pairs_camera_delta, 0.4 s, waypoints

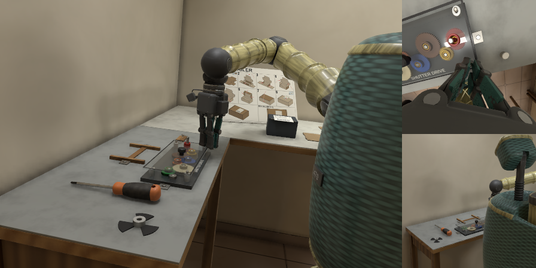R 24 22 897, -9 96 25, 68 -13 72, 8. Base. Camera 293, 9 -96 -25

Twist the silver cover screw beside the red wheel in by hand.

position x=-10 y=+1 z=-4 rotation rx=-3.7 ry=+46.2 rz=+12.0 grip=-2 | base forward=+0 left=+0 turn_left=+0.0
